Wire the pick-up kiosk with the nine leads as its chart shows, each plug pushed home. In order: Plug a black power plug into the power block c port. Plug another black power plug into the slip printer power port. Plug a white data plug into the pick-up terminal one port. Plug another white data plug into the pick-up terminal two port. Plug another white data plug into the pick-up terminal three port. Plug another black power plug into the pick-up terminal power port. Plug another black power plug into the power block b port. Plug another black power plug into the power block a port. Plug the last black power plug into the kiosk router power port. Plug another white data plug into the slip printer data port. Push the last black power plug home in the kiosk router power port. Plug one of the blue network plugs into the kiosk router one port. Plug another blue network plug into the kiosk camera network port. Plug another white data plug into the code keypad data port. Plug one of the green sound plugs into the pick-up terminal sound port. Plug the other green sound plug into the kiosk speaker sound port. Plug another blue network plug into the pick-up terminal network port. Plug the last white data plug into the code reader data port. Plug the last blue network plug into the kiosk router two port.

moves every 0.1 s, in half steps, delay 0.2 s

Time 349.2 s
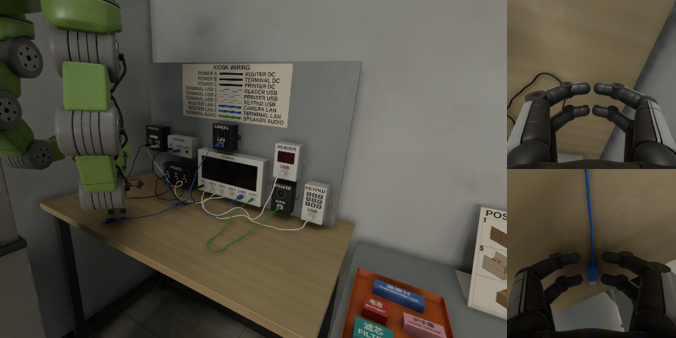C516 R380618464495600497546500411026t518479631i518521631m482521631r482479631e413561395 L328603521502600504405500532003t519510631i518490630m482490630r482509631e327554442

R500514498
hold
hold
Rt500503501i500498501m500497500r500503500
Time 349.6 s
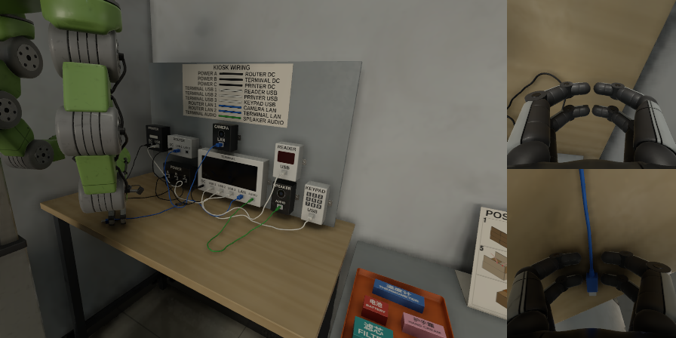C516 R380622464496600498545500410025t518480630i518521630m482521631r482479631e414562394 L328603521502600504405500532003t519510631i518490630m482490630r482509631e327554442

Rt500505501i500496501m500495500r500505500
Rm500495500r500505500
R501504496i500496501m500495500r500505500
Rt500502501i500496501m500495500r500505500
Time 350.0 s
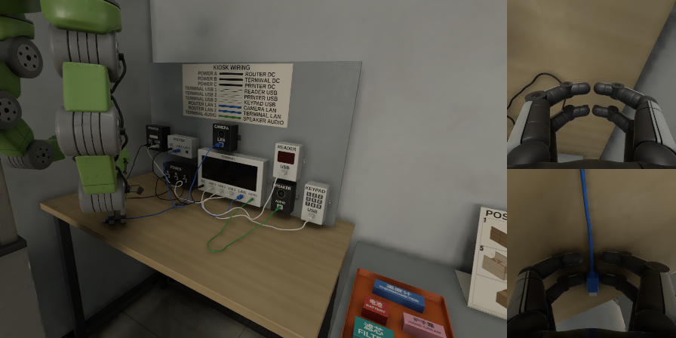C516 R380622464496600499545501410018t518484630i518518630m482517631r482483631e414562394 L328603521502600504405500532003t519510631i518490630m482490630r482509631e327554442

Ri500496501m500495500r500505500
Rt500503501i500496501m500500499r500500499
Rt500503500i500496500
Rt500503500i500496500r500500499
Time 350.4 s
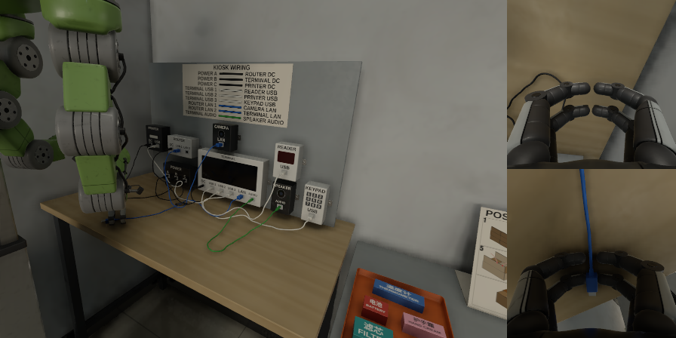C516 R380622464496600499545501411012t518486630i518514630m482515631r482485632e414562394 L328603521502600504405500532003t519510631i518490630m482490630r482509631e327554442

Rt500503501i500496501
Rt500503501i500496501
Ri500496501
Rt500503501i500496501
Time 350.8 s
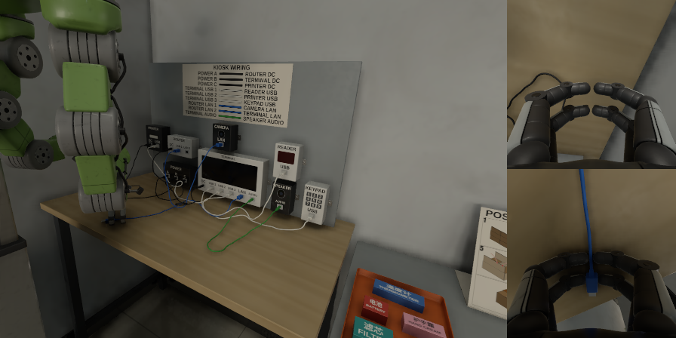C516 R380622464496600499545501411003t518490630i518509630m482516630r482484631e414562394 L328603521502600504405500532003t519510631i518490630m482490630r482509631e327554442

Ri500496501
Rt500503500i500495500
Rt500503500i500495500
Rt500499499i500499499
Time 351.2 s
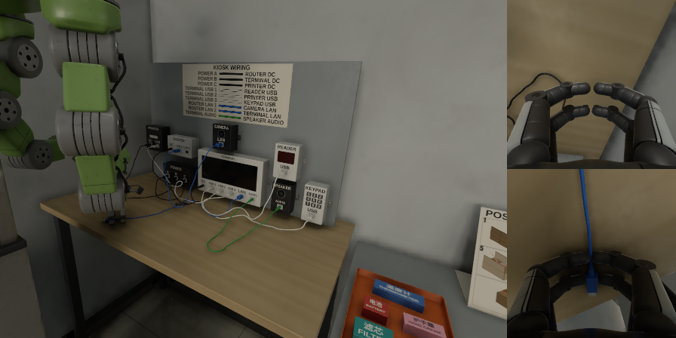C516 R380622464496600499545501410000t518491631i518507631m482516630r482484631e414562394 L328603521502600504405500532003t519510631i518490630m482490630r482509631e327554442

Rt500507495i500487492m500487493r500514493
Rt500515489i500477482m500476484r500525483
Rt500520485i500471475m500470477r500530476
Ri500474477
Rr500530477
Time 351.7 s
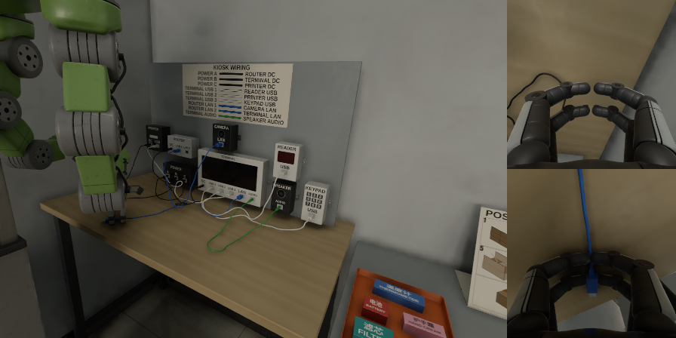C516 R380622464496600498545500411000t518494628i518503628m482514629r482486630e414562394 L328603521502600504405500532003t519510631i518490630m482490630r482509631e327554442

Ri500474478
hold
Rm500470477
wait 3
R500498498
R500490498
R500478498
R502466498
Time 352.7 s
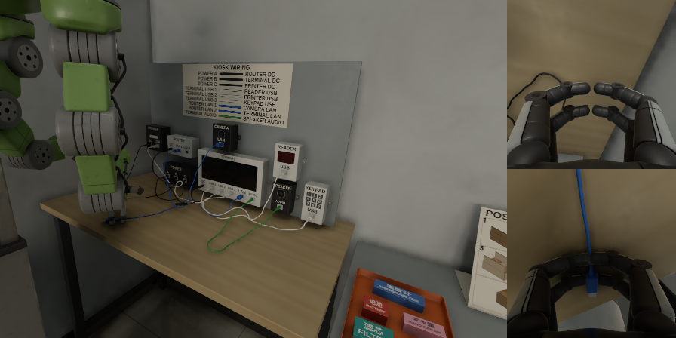C516 R380622463496600498545500411000t518494628i518504628m482514630r482486630e414562394 L328603521502600504405500532003t519510631i518490630m482490630r482509631e327554442

R502458498
R500458500
R500464500
R500480498
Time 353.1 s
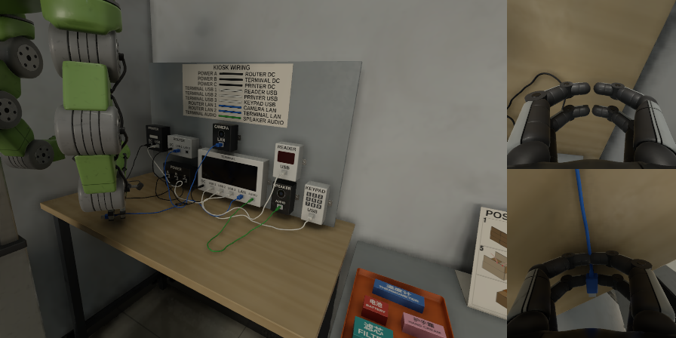C516 R380615463495600498545501410000t518494628i518504628m482514630r482486630e414560394 L328603521502600504405500532003t519510631i518490630m482490630r482509631e327554442

hold
hold
hold
R508494508500506500500
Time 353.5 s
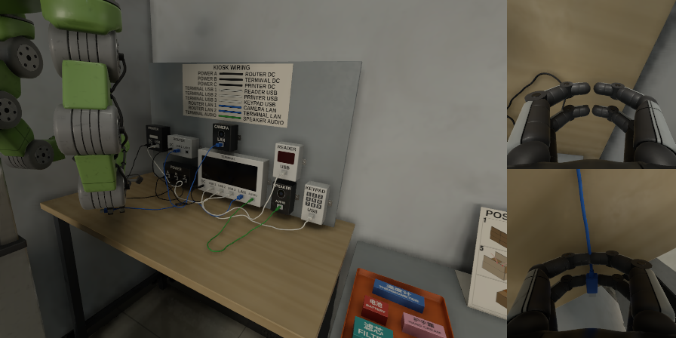C516 R380611464495600498545500411000t518494628i518504628m482514630r482486630e413560395 L328603521502600504405500532003t519510631i518490630m482490630r482509631e327554442

R517486521500516500500
R528474541500536500500
R538464559500556500500
R544458568500574500500
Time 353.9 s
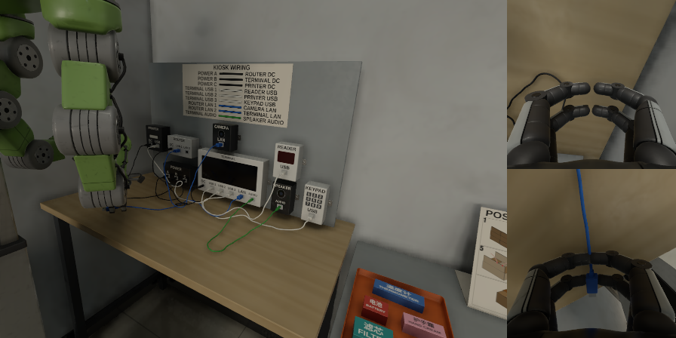C516 R383609467495600498537500407000t518494628i518504628m482514630r482486630e412559398 L328603521502600504405500532003t519510631i518490630m482490630r482509631e327554442

R546458565500586500500
R541460562500590498500
R536462559500590498500
R531462556500590498500
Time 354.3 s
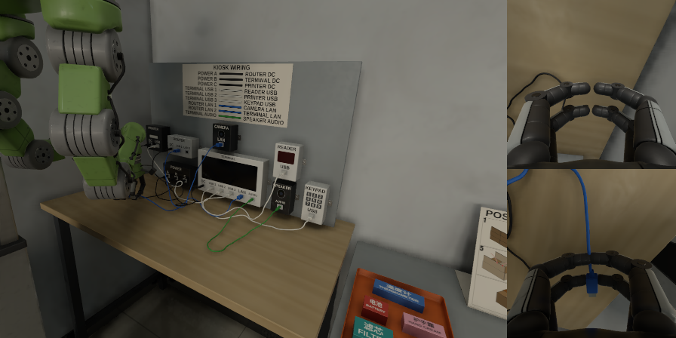C516 R392601481494600501482500402000t518494628i518504628m482514630r482486630e411557409 L328603521502600504405500532003t519510631i518490630m482490630r482509631e327554442

R529462553500590500500
R527462555502592500500
R525464558502592498500
R526462562500590498500
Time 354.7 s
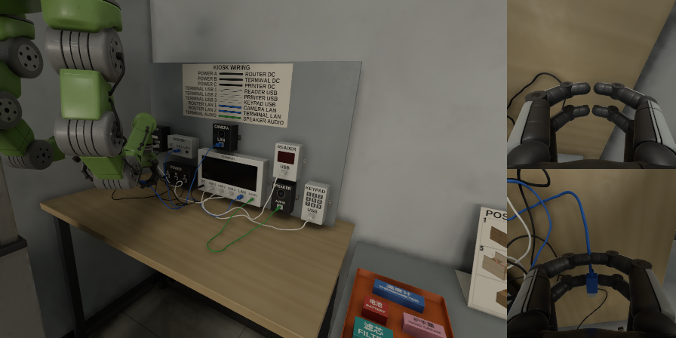C516 R398593493496600503425499434000t518494628i518504628m482514630r482486630e410555420 L328603521502600504405500532003t519510631i518490630m482490630r482509631e327554442

R527460566500590500500
R529456573500590500500e502458573 Le500502500
R530450579502588500500e504448581
R530442579502578500500e506438579 Le500504502
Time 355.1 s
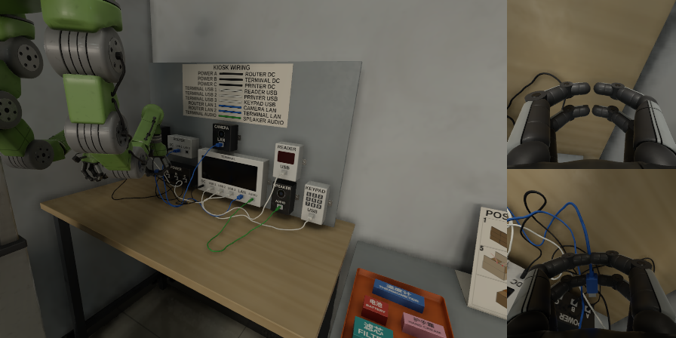C516 R404585507500600504400500495000t518494628i518504628m482514630r482486630e410549435 L328603521502600504405500532003t519510631i518490630m482490630r482509631e327554442

R529440573502564500500e503466542 Le500496500
R530454567502538500500
R532476560500514500500e513454557 Le500500500
R529490547
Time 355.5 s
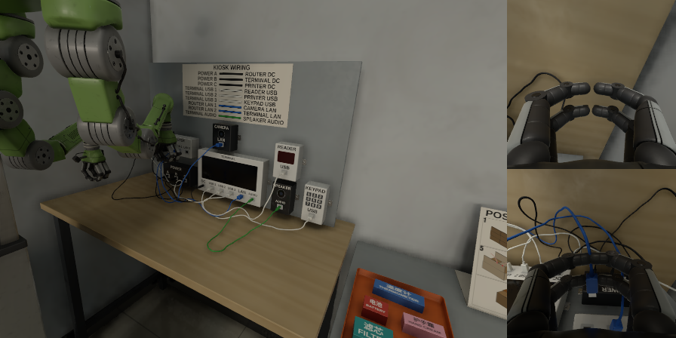C516 R410574524502600504411500546000t518494628i518504628m482514630r482486630e412538451 L328603521502600504405500532003t519510631i518490630m482490630r482509631e327554442

R519498530
R509500514
R502498502
hold
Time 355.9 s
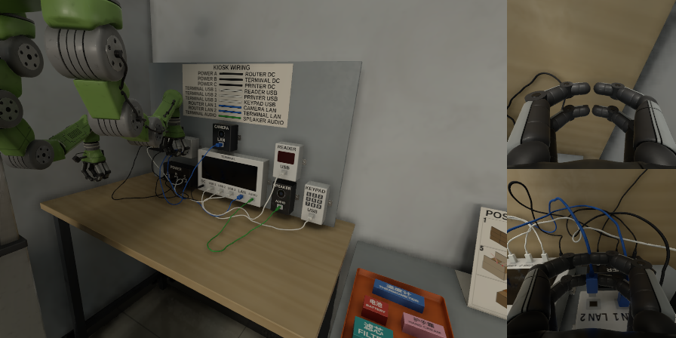C516 R415573534502600503412501548000t518494628i518504628m482514630r482486630e414532458 L328603521502600504405500532003t519510631i518490630m482490630r482509631e327554442

hold
hold
hold
R502500498
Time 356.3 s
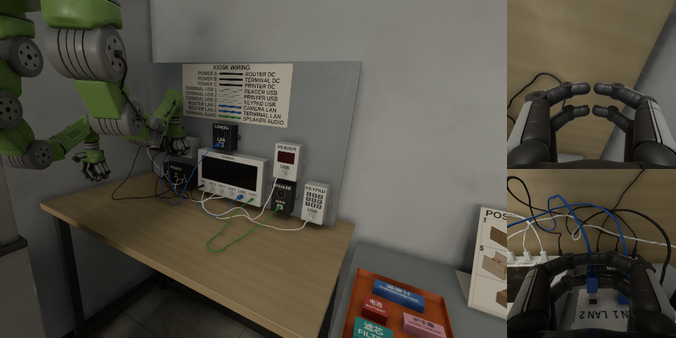C516 R415573534502600504412500548000t518494628i518504628m482514630r482486630e414532457 L328603521502600504405500532003t519510631i518490630m482490630r482509631e327554442

hold
R501498496500502502500
R501498496
R501498496500500500500
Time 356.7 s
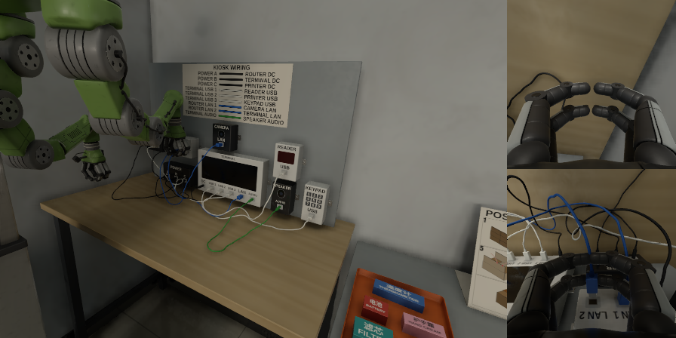C516 R416573534502600504412500548000t518494628i518504628m482514630r482486630e414533457 L328603521502600504405500532003t519510631i518490630m482490630r482509631e327554442

hold
hold
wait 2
R505498503
R507498511
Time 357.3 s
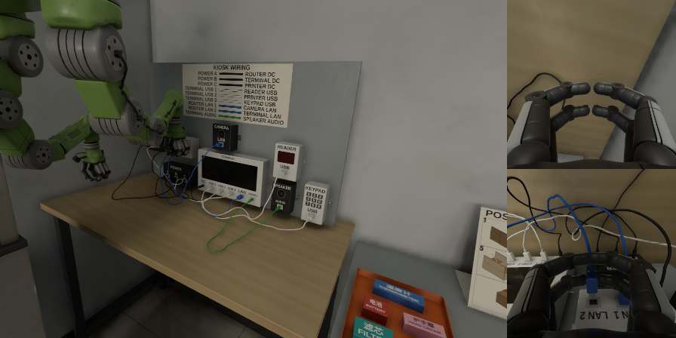C516 R416573534502600504412500548000t518494628i518504628m482514630r482486630e414533457 L328603521502600504405500532003t519510631i518490630m482490630r482509631e327554442

R507498513
R509498510
R508498508
R506498507
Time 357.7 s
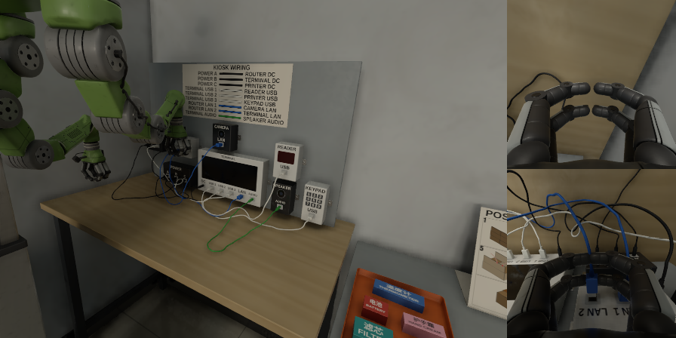C516 R417573536502600503412500548000t518494628i518504628m482514630r482486630e415531460 L328603521502600504405500532003t519510631i518490630m482490630r482509631e327554442

R505498505
R505498505
R506498507r500530476
R506498509
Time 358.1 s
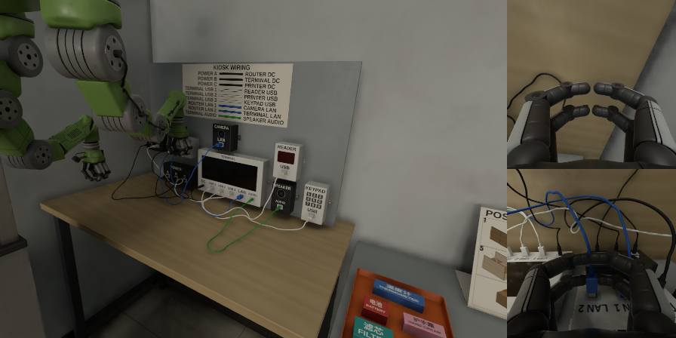C516 R418573538502600504412500548000t518494628i518504628m482514630r482486630e415529461 L328603520502600504405500532003t519510631i518490630m482490630r482509631e327554442

R509498512
R509498512
R509498510
R509498512
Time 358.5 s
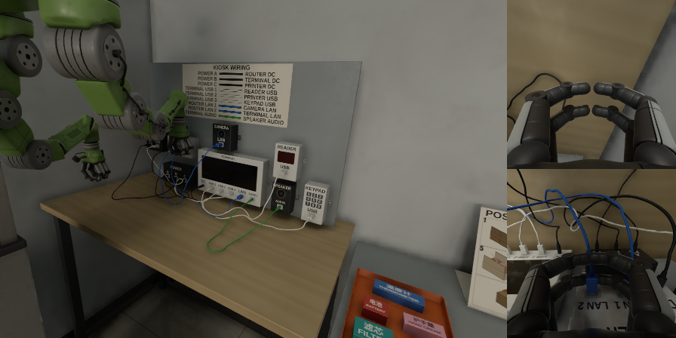C516 R418573539501600504412499548000t518494628i518504628m482514630r482486630e416528462 L328603521502600504405500532003t519510631i518490630m482490630r482509631e327554442

R511496514
R511496514
hold
R508496508
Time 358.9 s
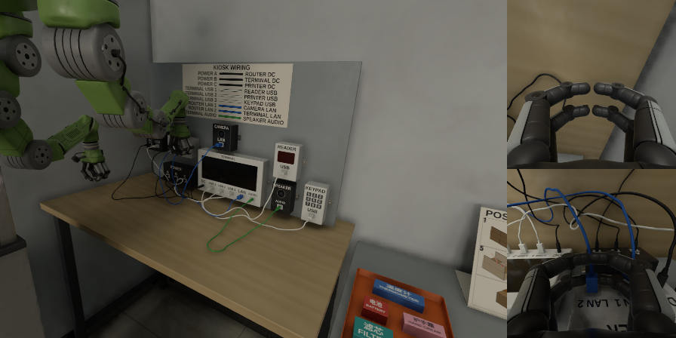C516 R419573541502600504412500548000t518494628i518504628m482514630r482486630e416527463 L328603520502600504405500532003t519510631i518490630m482490630r482509631e327554442

R508496508
hold
hold
R505498503i500474478
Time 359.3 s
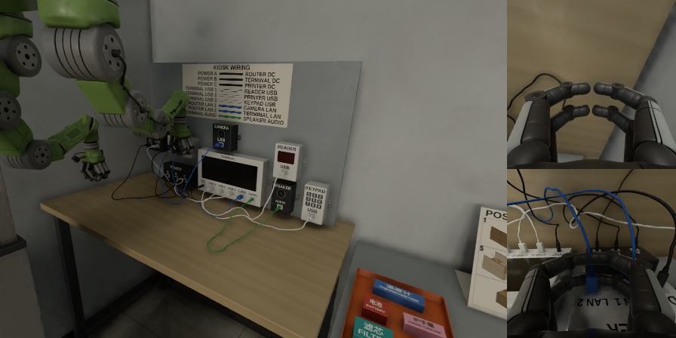C516 R419573541501600504412499548000t518494628i518504628m482514630r482486630e416527464 L328603520502600504405500532003t519510631i518490630m482490630r482509631e327554442

R502500500t500511492i500482486m500477484r500523484
R502500498t500497499i500500497m500492495r500508495
Rt500487502i500514502m500504500r500496500
Rt500486503i500517503m500507501r500493501
Rt501486503i500518503m500507501r500492501
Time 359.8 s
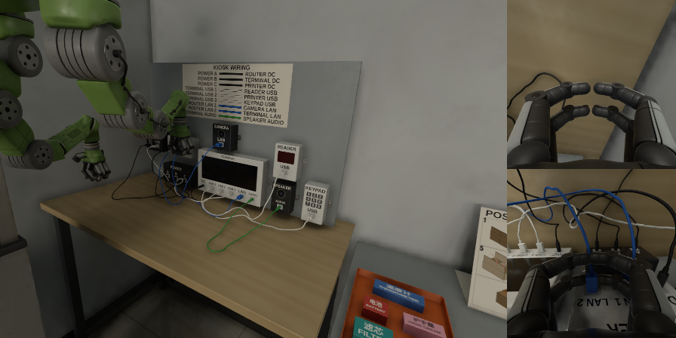C516 R419573541502600504412499548000t518492628i518504628m482514630r482486630e416528463 L328603521502600504405500532003t519510631i518490630m482490630r482509631e327554443

Rt501495501i500509501m500507501r500495501
R500498498i500502500m500507501r500499500
R497490497t500502500
R494480491i500498500m500506502
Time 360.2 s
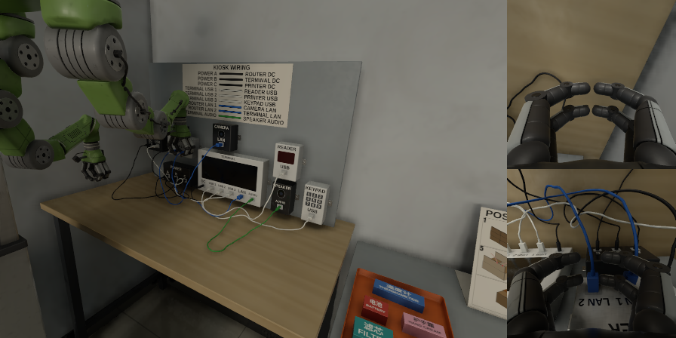C516 R420573540502600504412499548028t519478631i518522631m482518630r482479631e416528463 L328603521502600504405500532003t519510631i518490630m482490630r482509631e327554442

R488474482m500505502
R485474469t500499500i500501500r500499500
R479480452i500501500m500499500
R473488434m500497499
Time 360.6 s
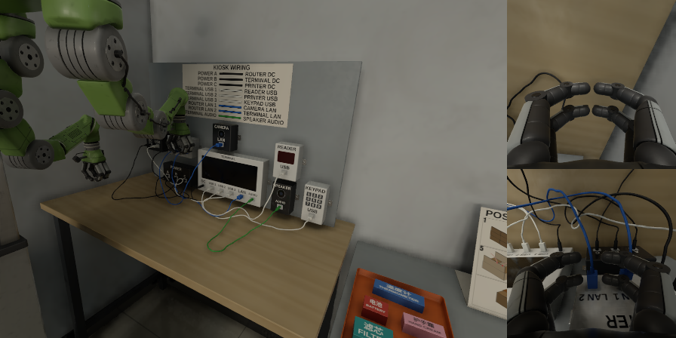C516 R418569539502600504412500548024t519480631i518520631m482524631r482480631e415528461 L328603521502600504405500532003t519510631i518490630m482490630r482509631e327554442

R472494420
R471498410
R473502398
R472504385
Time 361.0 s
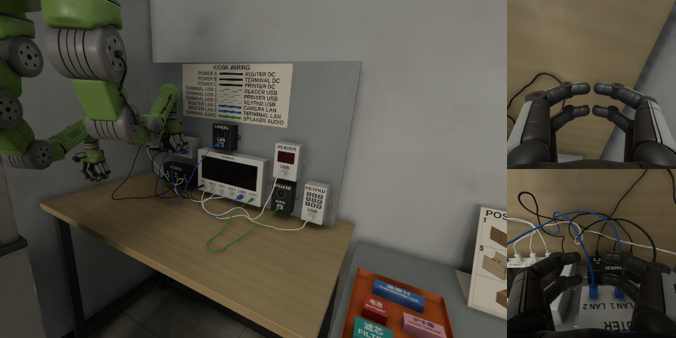C516 R412567525502600505412499548026t519479631i518521631m482522631r482479631e412534448 L328603521502600504405500532003t519510631i518490630m482490630r482509631e327554442

R473504381
R473504381
R477504392
R481504408
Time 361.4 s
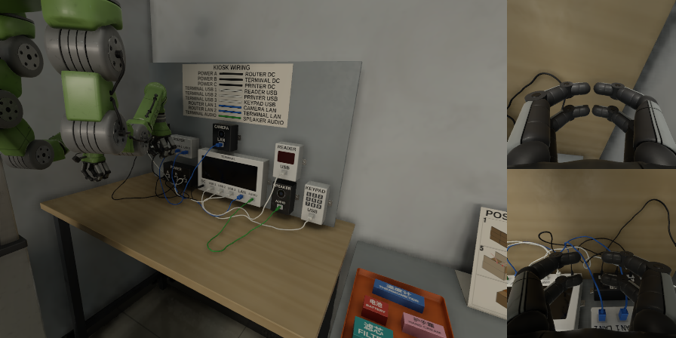C516 R406567502502600505412499548026t519479631i518521631m482521631r482479631e411536425 L328603521502600504405500532003t519510631i518490630m482490630r482509631e327554442

R487504435
R491504459
R496502481
R498500492
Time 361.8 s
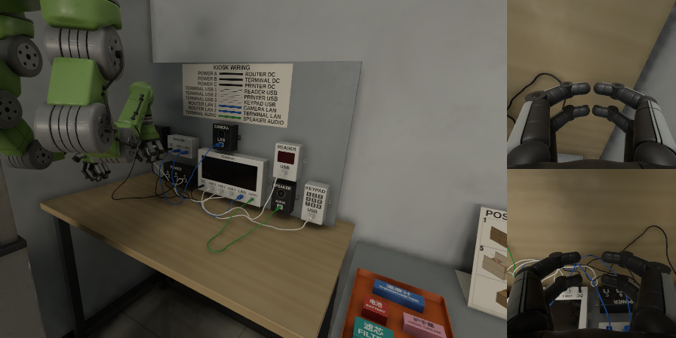C516 R402568485502600505412499548026t519479631i518521631m482521631r482479631e411536412 L328603521502600504405500532003t519510631i518490630m482490630r482509631e327554443

hold
hold
hold
hold
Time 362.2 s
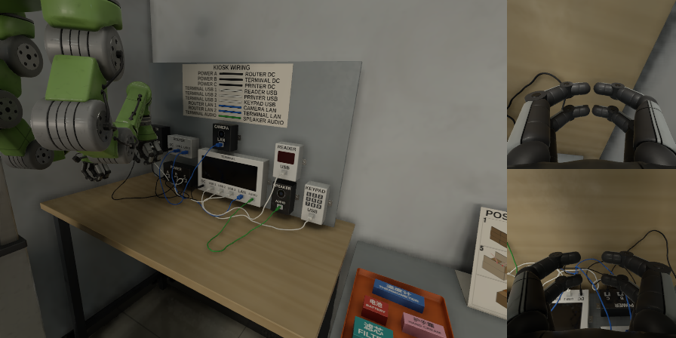C516 R402568484502600504412500548026t519479631i518521631m482521631r482479631e411536411 L328603521502600504405500532003t519510631i518490630m482490630r482509631e327554442

hold
hold
hold
hold
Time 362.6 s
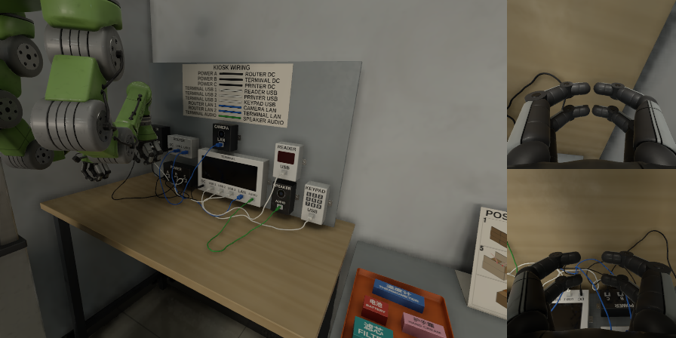C516 R402568484502600504412500548026t519479631i518521631m482521631r482479631e411536411 L328603521502600504405500532003t519510631i518490630m482490630r482509631e327554442

hold
hold
hold
hold
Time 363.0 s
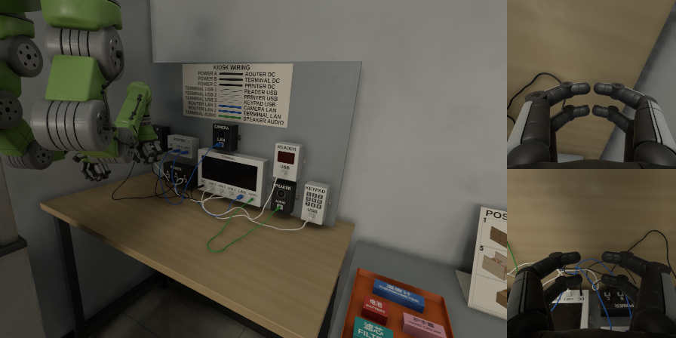C516 R402568484502600504412500548026t519479631i518521631m482521631r482479631e411536411 L328603521502600504405500532003t519510631i518490630m482490630r482509631e327554442

done
